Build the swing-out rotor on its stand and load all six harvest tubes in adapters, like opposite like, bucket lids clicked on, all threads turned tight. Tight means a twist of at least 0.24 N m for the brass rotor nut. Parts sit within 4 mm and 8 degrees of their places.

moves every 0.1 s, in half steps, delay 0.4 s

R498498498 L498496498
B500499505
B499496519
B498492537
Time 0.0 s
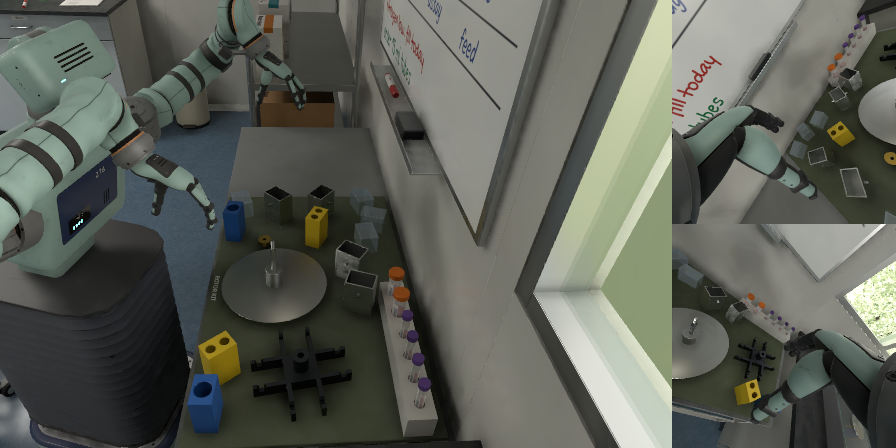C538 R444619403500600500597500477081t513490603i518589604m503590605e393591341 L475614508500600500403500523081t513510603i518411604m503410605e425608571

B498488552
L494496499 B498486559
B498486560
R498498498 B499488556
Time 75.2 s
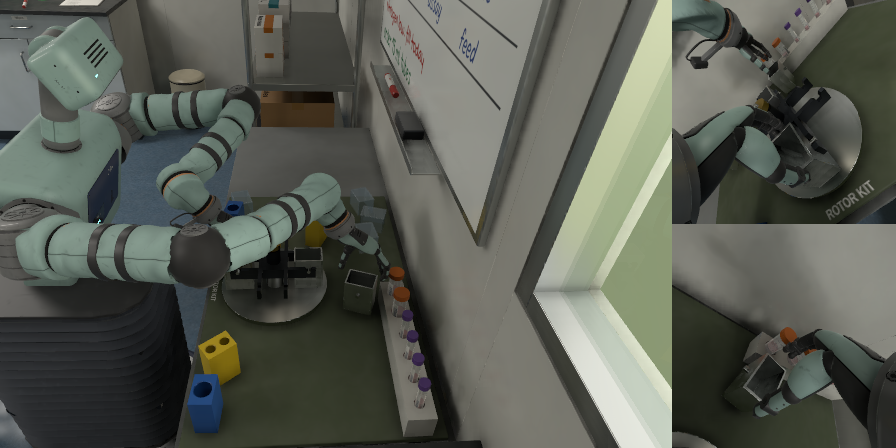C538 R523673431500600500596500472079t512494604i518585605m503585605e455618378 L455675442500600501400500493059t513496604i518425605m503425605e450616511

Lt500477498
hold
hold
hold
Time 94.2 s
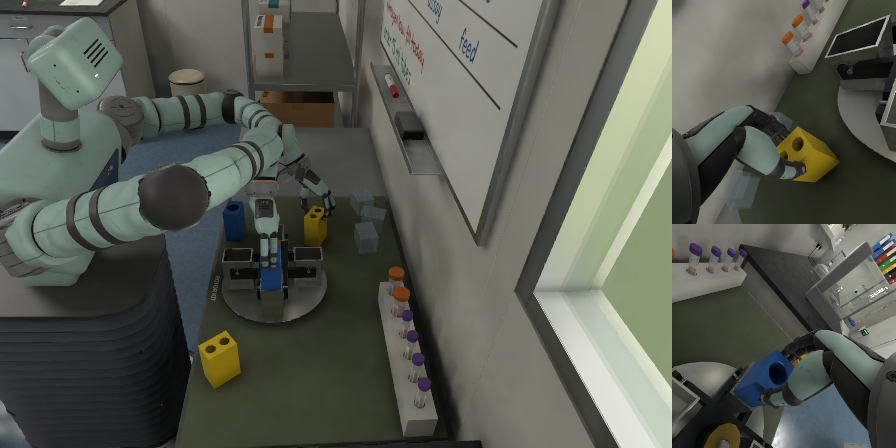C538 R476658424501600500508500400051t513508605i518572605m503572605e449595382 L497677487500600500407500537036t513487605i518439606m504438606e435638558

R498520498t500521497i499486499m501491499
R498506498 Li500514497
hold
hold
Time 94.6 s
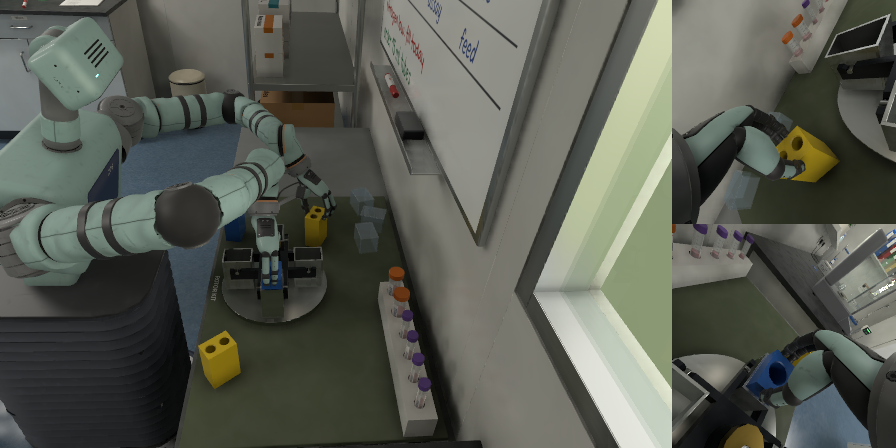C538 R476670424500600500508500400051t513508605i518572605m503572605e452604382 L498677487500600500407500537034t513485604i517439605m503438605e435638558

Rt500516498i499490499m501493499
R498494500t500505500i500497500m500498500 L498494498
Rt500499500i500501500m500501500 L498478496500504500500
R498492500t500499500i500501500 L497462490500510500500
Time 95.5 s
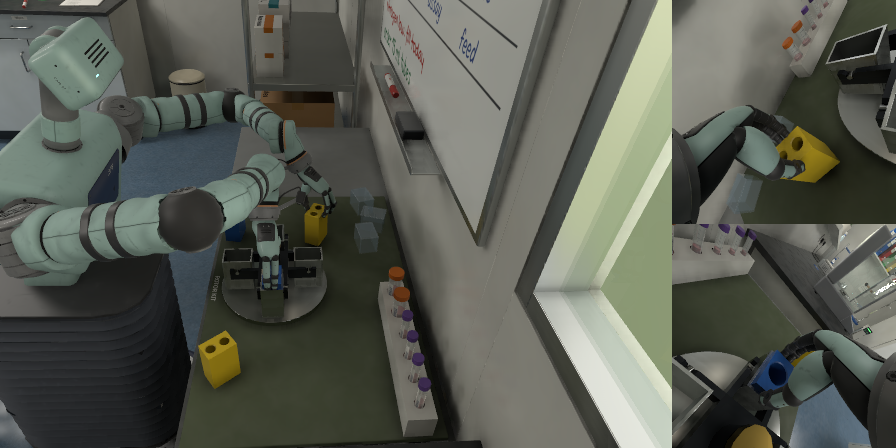C538 R476671424501600500508500400055t513506605i517573605m504574605e453604382 L498674486500600500408500540034t513485604i518439605m503439605e436636557

R542458440500464500500 L492452453500534500500
R542458440500464498500m499500500 L492454453500534500500
R540460439500464498500 L492454453500534500500
R542460438498462500500 L492456453500534500500
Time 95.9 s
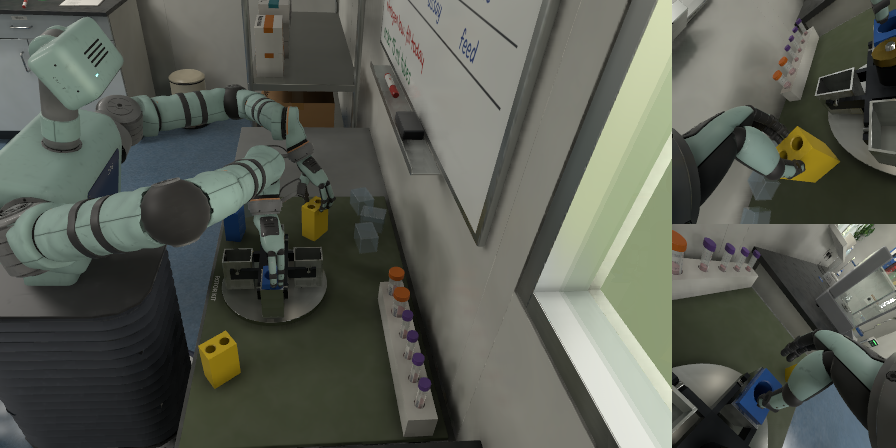C538 R480663419500600500519500402063t513502605i517577605m504578605e449598377 L497663477500600500420500561034t513485604i518439605m503439605e439633553

R542462438498462500500 L493458451500534500500
R542462440500464498500 L493462449500534500500
R542462440500464498500 L491464447500534500500
R542462440500464500500 L491470445498534500500
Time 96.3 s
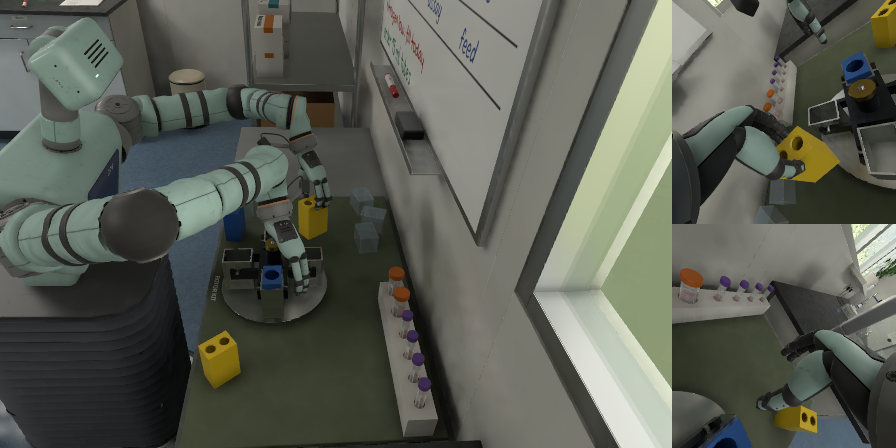C538 R490655406500600501546500411064t513501605i517578605m503578605e442594364 L496654467500600500439500579034t513485604i518439605m503439605e444629545

R542462440500464500500 L491480445498534500500
R540466441500466498500 L492502453500532498500
R535470447498468498500 L493520465500528498500
R526478460498476498500 L496522482500520500500
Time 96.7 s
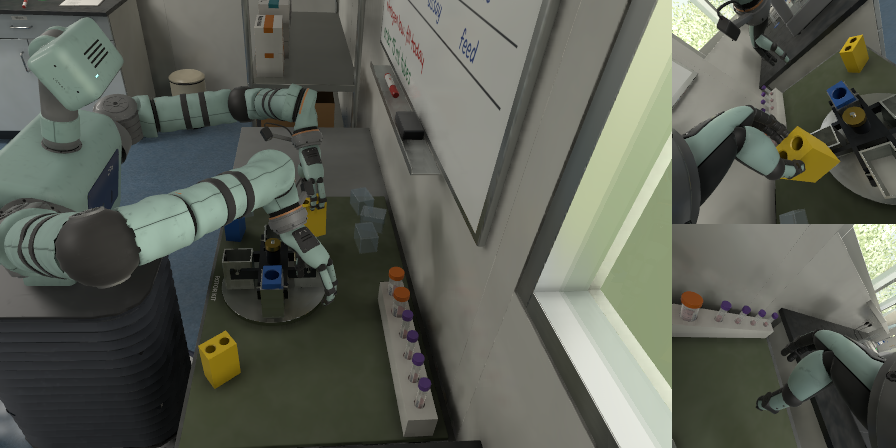C538 R500647392500600500569500428064t513501605i517578605m503578605e434594352 L495646456500600501462499592034t513485604i518439605m503439605e448626534

R516486475500486498500 L496518498498514500500
R509490491500492500500 L496510504
R502494498 L498502504500502500500
hold
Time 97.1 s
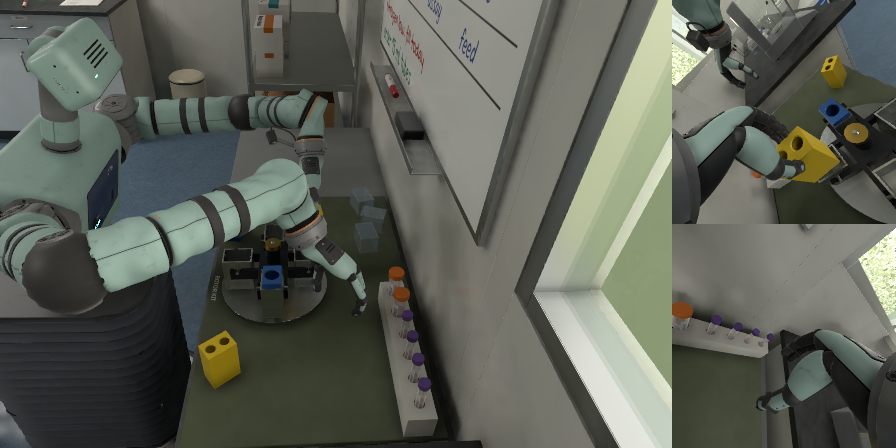C538 R509640379500600500586500448064t513501605i517578605m503578605e429596345 L493647445500600500486500599034t513485604i518439605m503439605e451627522

hold
hold
hold
hold
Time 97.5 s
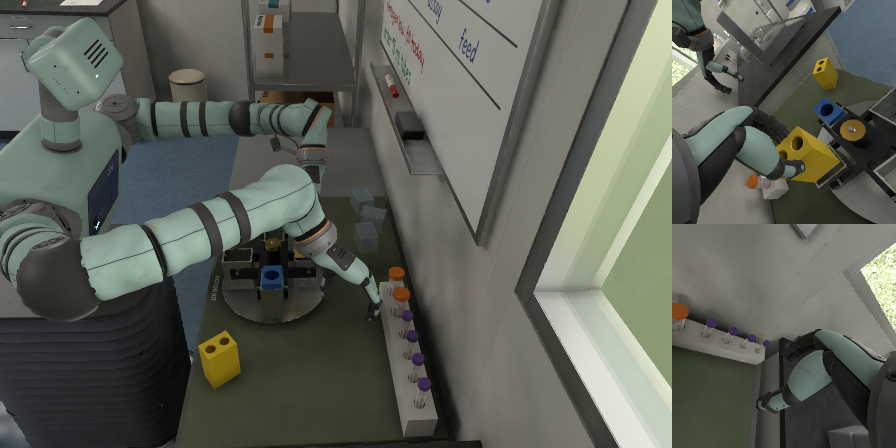C538 R512639375500600500589500455064t513501605i517578605m503578605e428597344 L493650444500600500492500600034t513485604i518439605m503439605e451630521

hold
R495494506
L497496506
R497496506
hold
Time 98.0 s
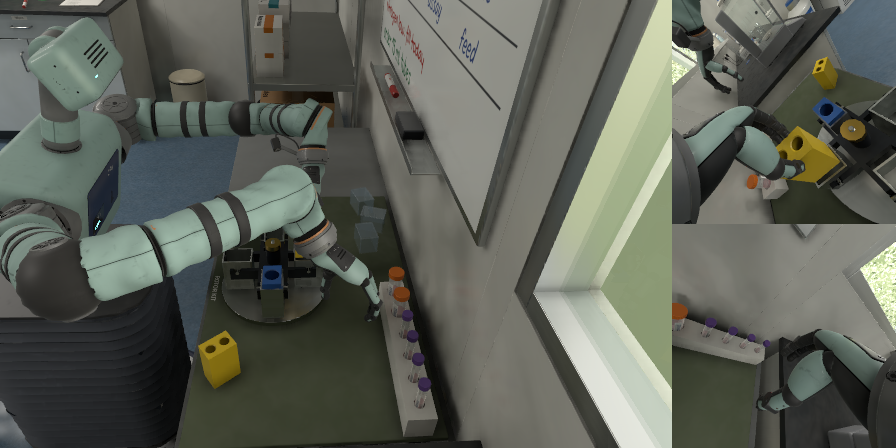C538 R512639375500600500589500455064t513501605i517578605m503578605e428597344 L494650444500600500492500600034t513485604i518439605m503439605e451629521

R498496502
hold
L496496502
L496498504502502498500
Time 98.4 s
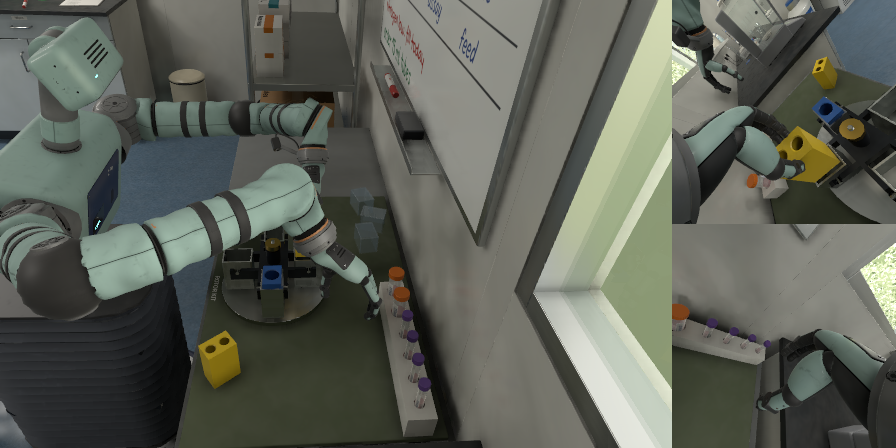C538 R512639376500600500589500455064t513501605i517578605m503578605e428597344 L494650445500600500492500600034t513485604i518439605m503439605e451630521

L498500504
L498504502
L496508502
L496512502
L498520504
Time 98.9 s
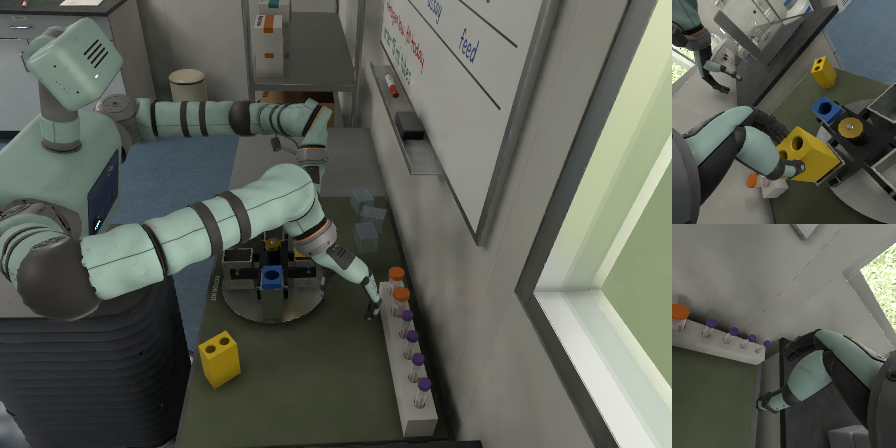C538 R512639376500600500589500455064t513501605i517578605m503578605e428597344 L493650445501600501493499600034t513485604i518439605m503439605e451630521

L498534504
L496542502
L496546502
L498548502
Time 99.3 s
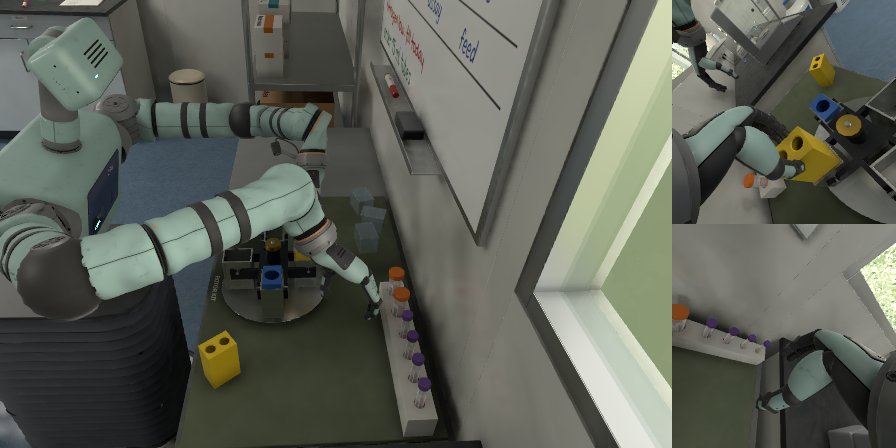C538 R512639376500600500589500455064t513501605i517578605m503578605e428597344 L493653445501600501493499600034t513485604i518439605m503439605e451631522

L498546502
L496540502
L496524502
L498508502
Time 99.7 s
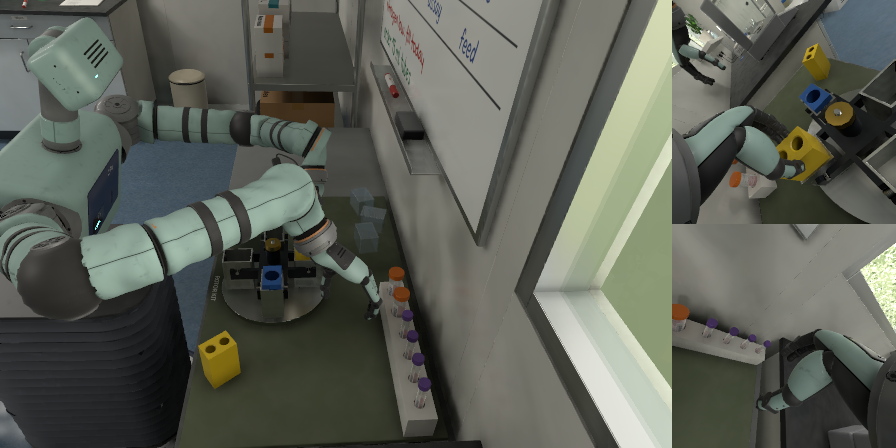C538 R512639376500600500589500455064t513501605i517578605m503578605e428597344 L493664445501600501493499600034t513485604i518439605m503439605e450637523

hold
hold
hold
Lt501483497i499511498m500506499
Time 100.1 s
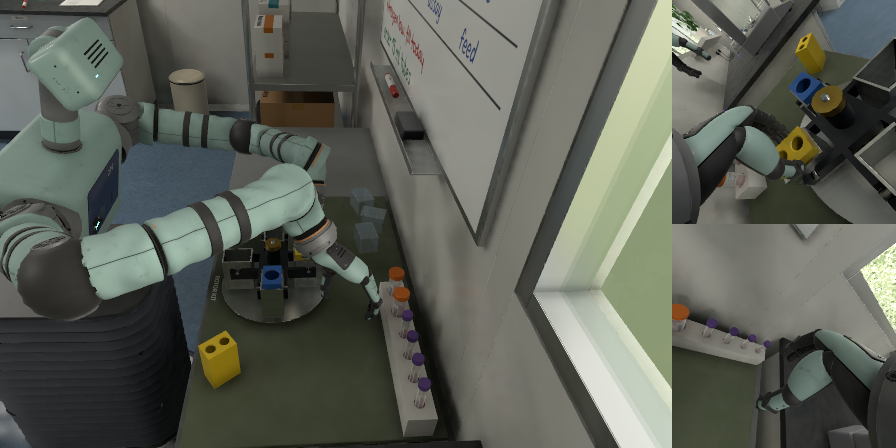C538 R512639376500600500589500455064t513501605i517578605m503578605e428597344 L493672445501600501493499600034t513485604i518439605m503439605e449643523

Lt500493499i500504499m500502499
L498494502t500501500i500499500m500499500
L498490504t500501500
L495478506t500502500i500498500m500498500
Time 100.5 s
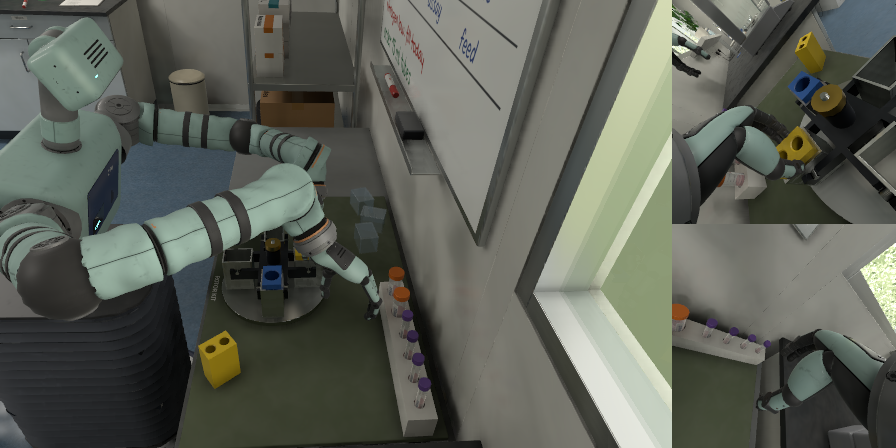C538 R512639376500600500589500455064t513501605i517578605m503578605e428597344 L493672445501600501493499600034t513485604i518439605m503439605e449643523

L495466514500496500500t500502500i500498500m500498500
L492466543500488500500t500504500i500495500m500495500
L489470573500480500500t500509500i500490500m500490500
L487474593498474500500t500513500i500485500m500486500
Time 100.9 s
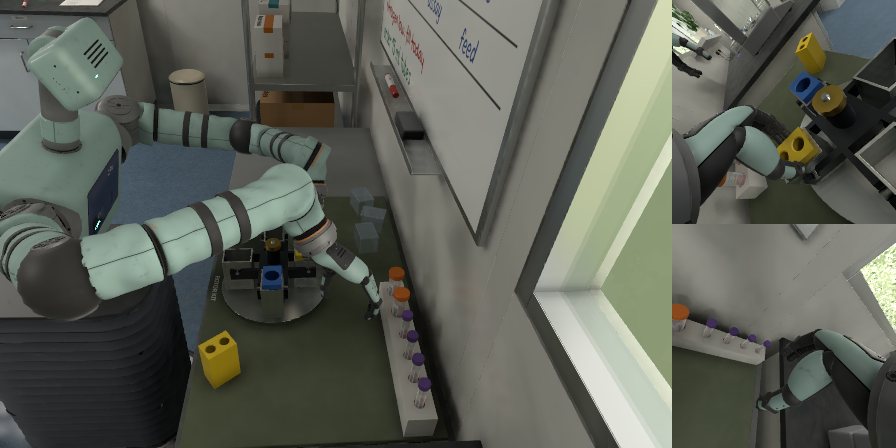C538 R512639376500600500589500455064t513501605i517578605m503578605e428597344 L493671445500600501493499600037t513487605i518437605m503437605e449643523

L487476601498472500500t500512500i500487500m500487500
L486476603500472502500
L485478601500472502500
L485480601500472502500
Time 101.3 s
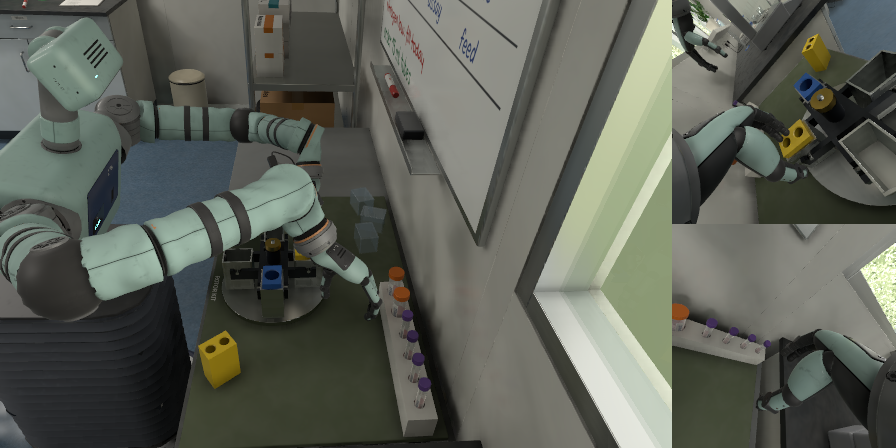C538 R512639376500600500589500455064t513501605i517578605m503578605e428597344 L492664456501600501482499598051t513493605i518429606m503429606e448640532

L487480601500472502500
L487480601500472500500
L487482601502472500500
L487482601500472502500
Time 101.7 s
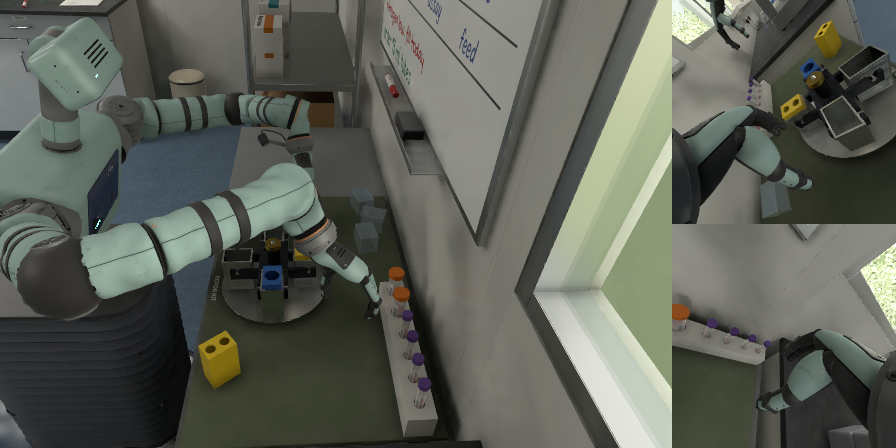C538 R512639376500600500589500455064t513501605i517578605m503578605e428597344 L489660478501600500461500592072t513503605i518419606m503419606e439637552

L487482599500474502500
L487484595500474500500
L488488585500476500500
L490492563502482500500
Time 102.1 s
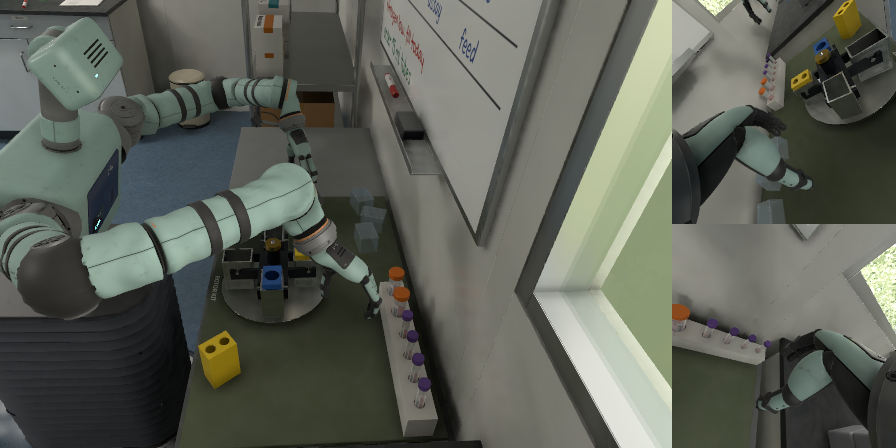C538 R512638376500600500589500455064t513501605i517578605m503578605e428597344 L486656500501600500442500582072t513503605i518419606m503419606e426633568

L492496539502488500500
L496498520
L497496508
hold
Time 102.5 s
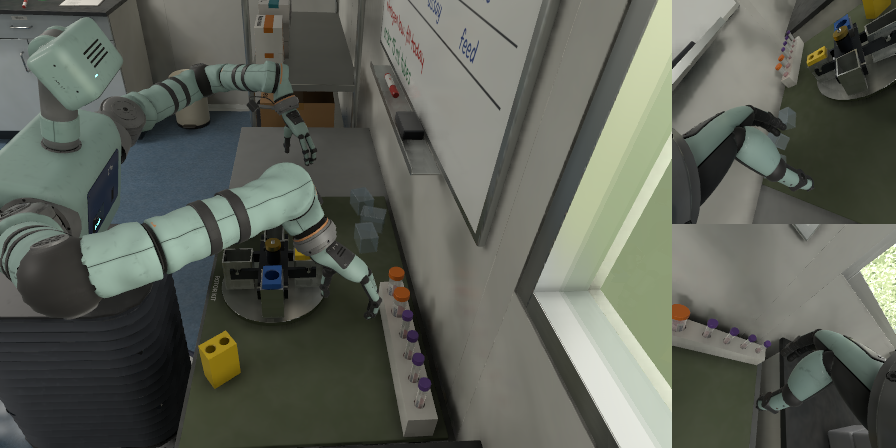C538 R512638376500600500589500455064t513501605i517578605m503578605e428597344 L484654520501600499428501569072t513503605i518419606m503419606e411628578

hold
hold
L498498500
B499500500
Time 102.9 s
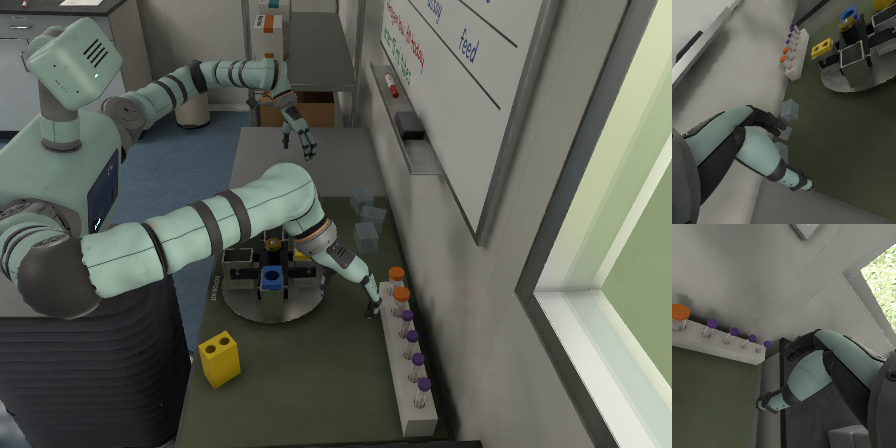C538 R512639376500600500589500455064t513501605i517578605m503578605e428597344 L483654524500600500426500567072t513503605i518419606m503419606e407626580

B490500500
B476500501
B464500501
B460501501
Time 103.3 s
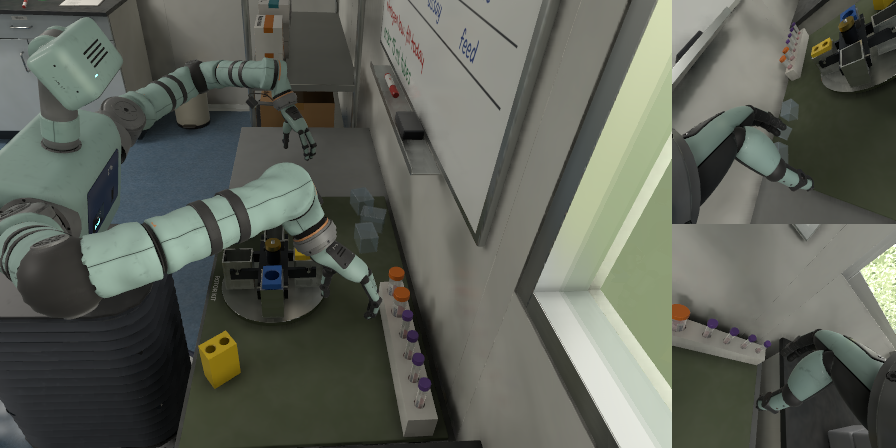C538 R512638376500600500589500455064t513501605i517578605m503578605e428597344 L483654524500600500426500567072t513503605i518419606m503419606e407626580

B466501501
B481500501
hold
hold
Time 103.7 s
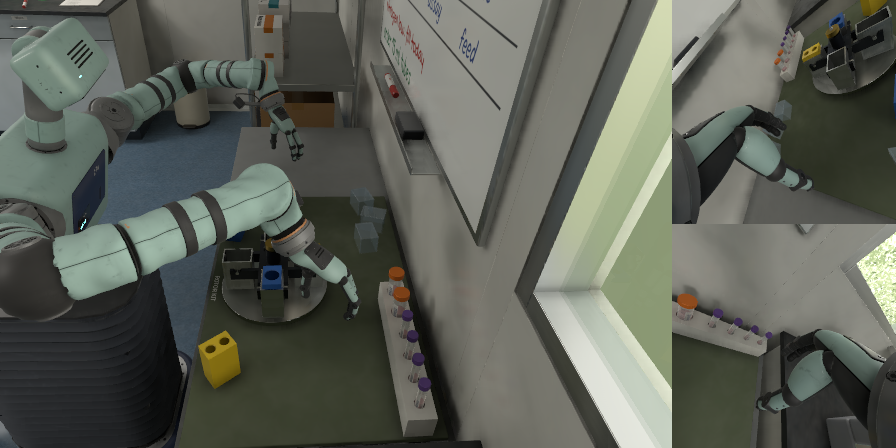C538 R501638376500600500589500455064t513501605i517578605m503578605e419597343 L472654524500600500426500567072t513503605i518419606m503419606e397626580

hold
hold
hold
hold
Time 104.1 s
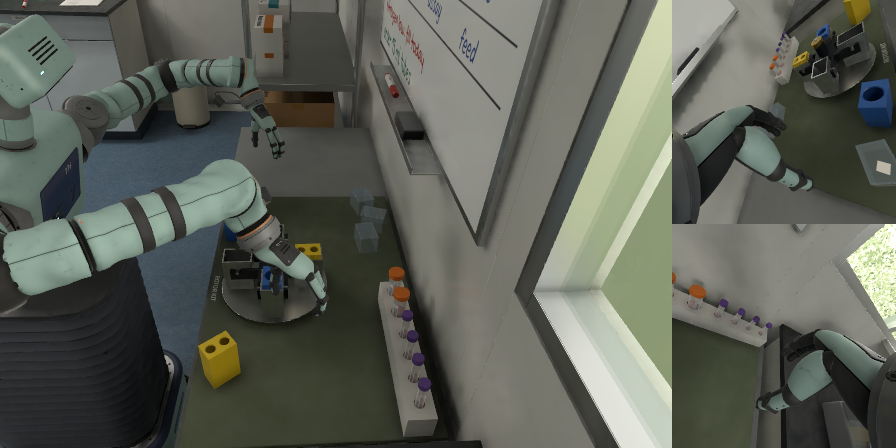C538 R493639376500600500589500455064t513501605i517578605m503578605e411597344 L464654524500600500425500567072t513503605i518419606m503419606e389627579

hold
hold
hold
R478506504500506500500m500499500
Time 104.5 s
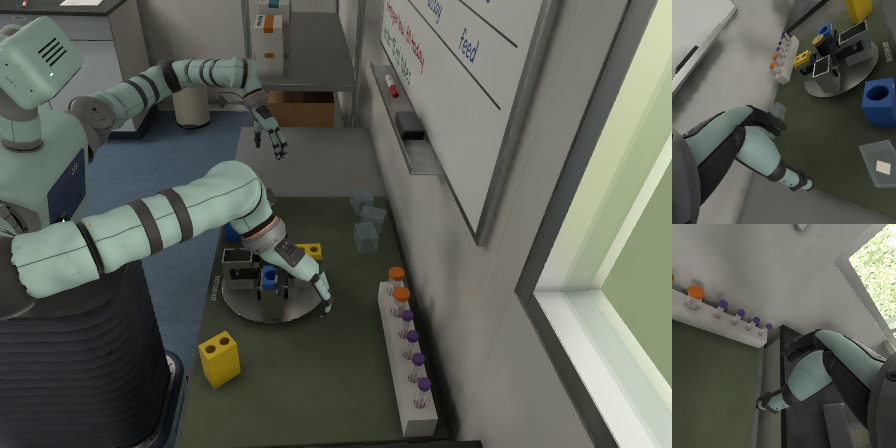C538 R493638376500600500589500455064t513501605i517578605m503578605e410597343 L464653524501600500425500567072t513503605i518419606m503419606e388626580

R453518507500512500500t500504500i500496500m500495500
R437534510500516500500
R428550513500518500500t500504500i500496500m500496500
R426558515500522500500t500503500m500499500
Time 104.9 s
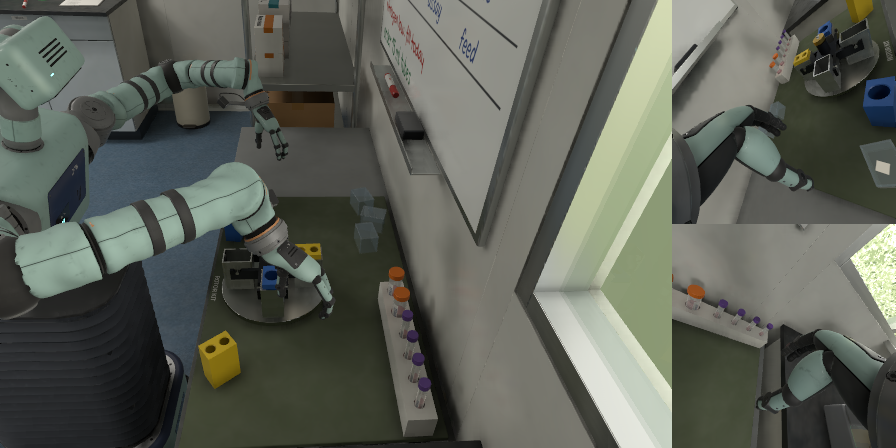C538 R494639376500600500589500455064t513501605i517578605m503578605e410597344 L465654524500600500425500567072t513503605i518419606m503419606e389627580

R424560515500522500500t500510500i500494500m500497500
R424562515502522502500t500501500i500499500m500499500
R424562515502522502500
R428560513500522502500
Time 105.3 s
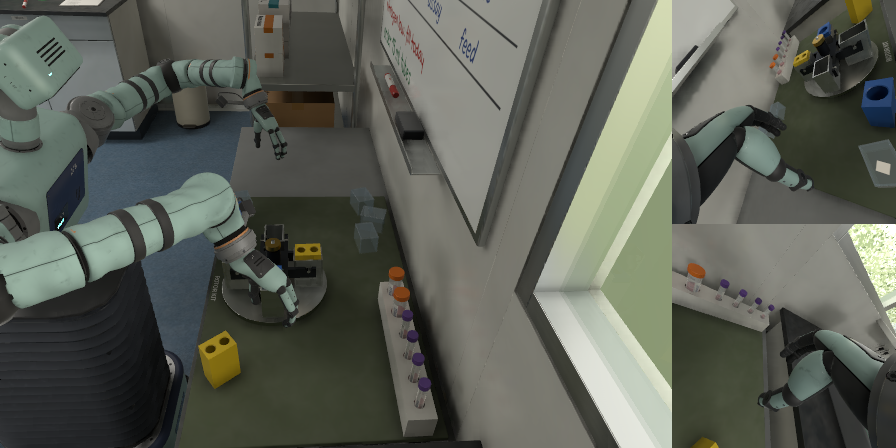C538 R480648379501600500583499444056t513505605i517573605m503574605e406598340 L464654524500600500425500567072t513503605i518419606m503419606e388626580

R437554512500520502500
R455540510500514502500
R471526505500510502500
R484514502
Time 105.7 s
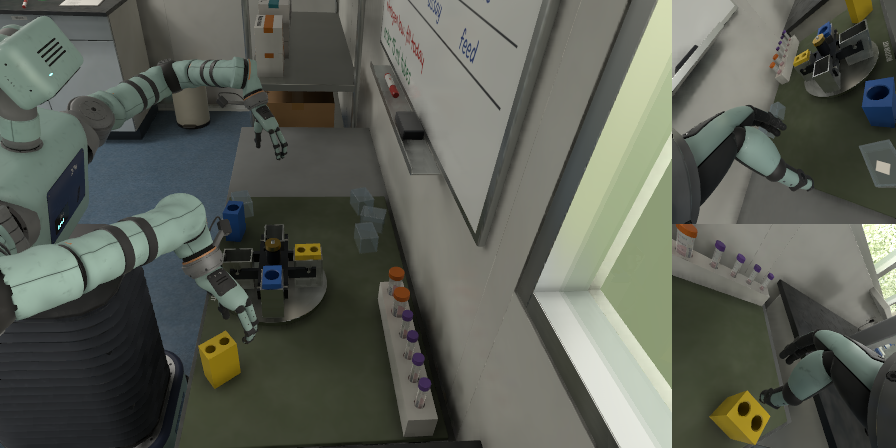C538 R464662382501600500572499431052t513507605i517572605m503572605e405600337 L465654524500600500425500567072t513503605i518419606m503419606e389626580

R492504501
hold
hold
hold
